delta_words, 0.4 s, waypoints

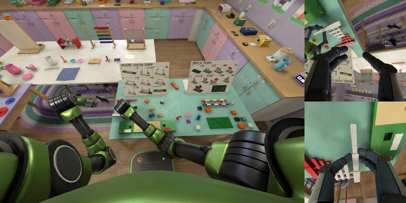R -205 758 345, -11 99 -8, 6 -7 -100, 9, tips 0 -14 144, 12 13 146, -12 13 146. L -409 590 360, 24 88 42, -90 4 43, 35, tips 0 27 146, 12 -26 147, -12 -26 147. Base. Head -2 58. Camera 1574, 0 85 53, 100 0 0

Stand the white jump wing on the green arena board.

R right 6 up 74 near 17 tipaway 18 ccw 13 close 9t500512495i500489496m500489496 L right 0 tipaway 0 open 1t500501500i500500500m500500500 B500500500 E499500
